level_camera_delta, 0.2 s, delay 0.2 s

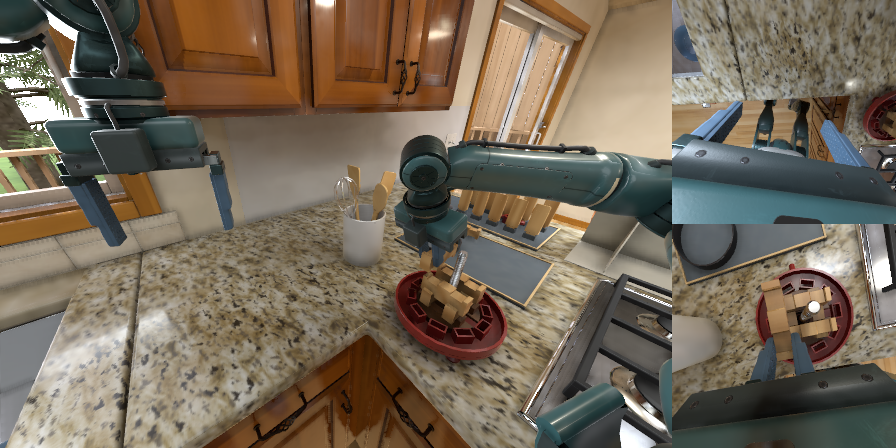R 188 268 361, 32 92 22, 57 -1 -82, 21. L -200 134 242, 0 100 0, 95 0 31, 110. Base. Camera 435, 0 48 88, 100 0 0

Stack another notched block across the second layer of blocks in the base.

R513513493499500500490 L500500500
